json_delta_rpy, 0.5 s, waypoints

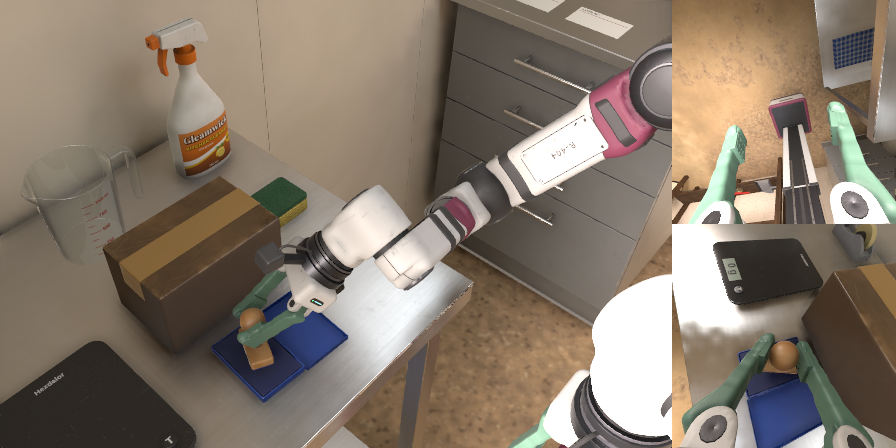R 513 -481 84, 62 -40 -68, -54 -84 0, 24. L 524 -61 245, 0 0 -100, 0 -100 0, 100. Camera 830 -38 793, -52 -48 -71, -68 73 0

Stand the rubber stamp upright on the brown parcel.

{"right": {"position": {"x": -4.9, "y": -23.2, "z": 102.9}, "rotation": {"roll": 0.0, "pitch": -0.1, "yaw": -2.4}, "grip": 0.20}, "left": {"position": {"x": -0.2, "y": 0.2, "z": 0.1}}}
